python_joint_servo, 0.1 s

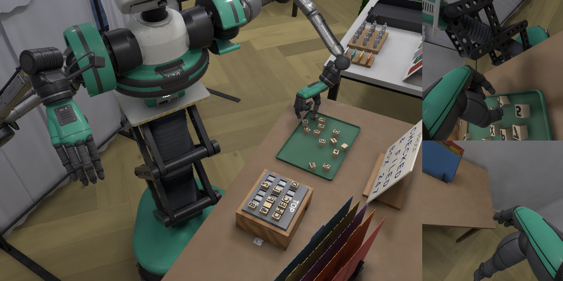R joints 24 71 23 139 80 -106 41, 352 -301 366, 1 0 -100, 100 0 1, 96, tips 15 -12 123, 21 106 124, 4 106 125, -13 107 122, -28 104 102. L joints 78 111 -109 103 131 -73 -160, 210 449 44, 31 -21 -93, 57 82 0, 17, tips 15 -25 124, 15 -69 125, 7 -44 75, -10 -40 66, -21 -39 60. Torso joints 269. Base. Camera 983 -316 954, -64 31 -70, 48 88 -5
right.servo_j([0.415, 1.232, 0.408, 2.429, 1.395, -1.849, 0.711])
right.gripper.move(0.096)
right.move_thumb(0.015, -0.012, 0.123)
right.move_index(0.021, 0.106, 0.124)
right.move_middle(0.004, 0.106, 0.125)
right.move_ring(-0.013, 0.107, 0.122)
right.move_little(-0.028, 0.104, 0.102)
left.servo_j([1.356, 1.933, -1.897, 1.805, 2.280, -1.279, -2.787])
left.gripper.move(0.017)
left.move_thumb(0.015, -0.025, 0.124)
left.move_index(0.015, -0.069, 0.125)
left.move_middle(0.007, -0.044, 0.075)
left.move_ring(-0.010, -0.040, 0.066)
left.move_little(-0.021, -0.039, 0.060)
torso.move(0.269)
base.move(0.000, 0.000, 0.000)

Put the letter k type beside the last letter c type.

left.servo_j([1.353, 1.906, -1.918, 1.789, 2.287, -1.254, -2.797])
left.gripper.move(0.016)
left.move_thumb(0.015, -0.026, 0.124)
left.move_index(0.015, -0.068, 0.125)
left.move_middle(0.006, -0.044, 0.074)
left.move_ring(-0.010, -0.040, 0.065)
